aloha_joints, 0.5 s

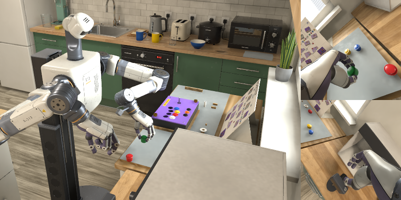R joints 98 95 -67 105 103 -84 -8, 421 -480 317, 0 0 -100, 94 35 0, 35, tips 15 22 124, 23 72 126, 6 72 125, -10 41 66, -21 39 60. L joints 77 12 -90 121 41 -104 101, 420 -50 89, 1 0 -100, -100 2 -1, 22, tips 15 -29 124, 23 -66 125, 6 -66 125, -10 -40 59, -21 -41 54. Torso joints 701. Camera 795 -1181 897, -26 85 -45, 95 30 2
[1.339, 0.210, -1.571, 2.112, 0.712, -1.813, 1.769, 0.23, 0.015, -0.029, 0.124, 0.023, -0.066, 0.125, 0.006, -0.066, 0.125, -0.010, -0.040, 0.059, -0.021, -0.041, 0.054, 1.711, 1.665, -1.162, 1.832, 1.802, -1.464, -0.135, 0.36, 0.015, 0.022, 0.124, 0.023, 0.072, 0.126, 0.006, 0.072, 0.125, -0.010, 0.041, 0.066, -0.021, 0.039, 0.060, 0.701]

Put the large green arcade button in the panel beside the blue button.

[1.414, 0.709, -1.509, 2.349, 0.830, -1.460, 1.330, 0.08, 0.017, -0.047, 0.119, 0.022, -0.057, 0.122, 0.006, -0.058, 0.122, -0.011, -0.042, 0.057, -0.021, -0.042, 0.051, 1.712, 1.665, -1.159, 1.830, 1.803, -1.467, -0.136, 0.37, 0.016, 0.021, 0.125, 0.024, 0.073, 0.126, 0.006, 0.072, 0.125, -0.010, 0.041, 0.065, -0.021, 0.039, 0.060, 0.700]
